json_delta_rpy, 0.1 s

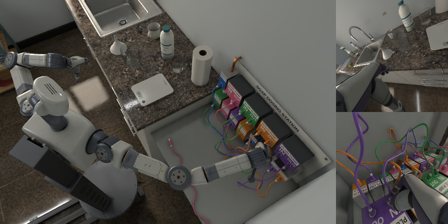R 414 -898 227, 44 -78 -44, 39 61 -69, 0, tips 15 37 125, 16 55 126, 6 45 63, -10 43 56, -22 42 51. L 403 198 271, 0 0 -100, -100 0 0, 96, tips 15 12 123, 21 -106 124, 4 -106 125, -13 -107 122, -28 -104 102. Base. Camera -152 -688 1375, 42 26 -87, 47 -88 -4

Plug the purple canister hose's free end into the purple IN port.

{"right": {"grip": 0.11, "thumb": {"thumb_x": -0.2, "thumb_y": -6.3, "thumb_z": 0.9}, "index": {"index_x": -1.0, "index_y": 7.2, "index_z": 1.0}, "ring": {"ring_x": 0.0, "ring_y": -0.2, "ring_z": 3.4}}, "base": {"forward": -0.2, "left": 0.1, "turn_left": -0.1}}
